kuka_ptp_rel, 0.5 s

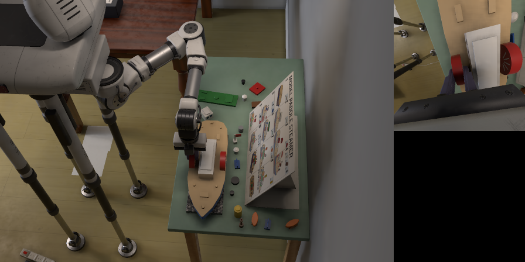R joints -49 95 91 141 88 86 -3, 524 -113 93, 1 1 -100, 100 0 1, 19. Torso joints 592. Base. Camera 736 -1012 1528, -12 57 -81, 99 10 -7

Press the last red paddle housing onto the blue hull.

PTP_REL {A1 -0.07, A2 -0.35, A3 0.91, A4 -0.13, A5 0.84, A6 -0.38, A7 0.18}
GRIP(33.5)
